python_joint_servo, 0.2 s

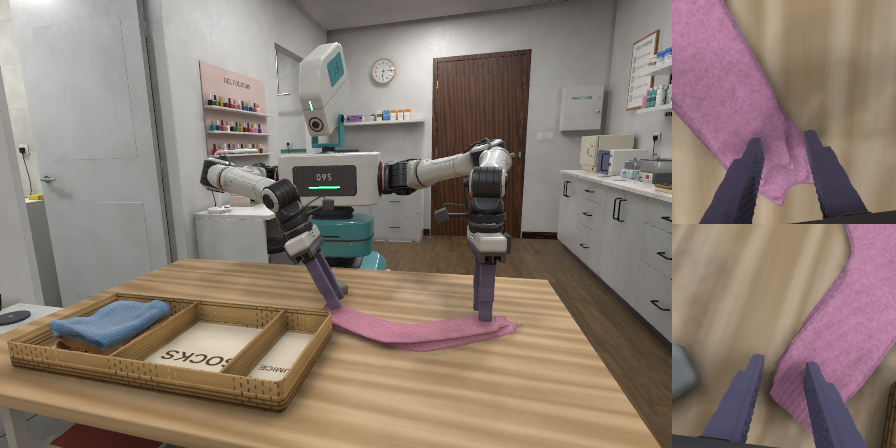R joints 99 4 -104 62 -59 62 -42, 534 107 810, -2 44 -90, 100 5 0, 39. L joints 110 50 -120 69 -73 82 -73, 546 415 806, 0 0 -100, -100 -6 0, 40. Torso joints 212. Base. Camera 1335 280 1137, -96 -20 -19, -20 98 -3
right.servo_j([1.723, 0.068, -1.820, 1.087, -1.026, 1.077, -0.733])
right.gripper.move(0.039)
left.servo_j([1.925, 0.874, -2.093, 1.199, -1.271, 1.433, -1.270])
left.gripper.move(0.040)
torso.move(0.212)
base.move(0.000, 0.000, 0.000)

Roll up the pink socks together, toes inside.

right.servo_j([1.730, 0.069, -1.816, 1.087, -1.023, 1.084, -0.731])
left.servo_j([1.933, 0.874, -2.090, 1.198, -1.270, 1.442, -1.271])
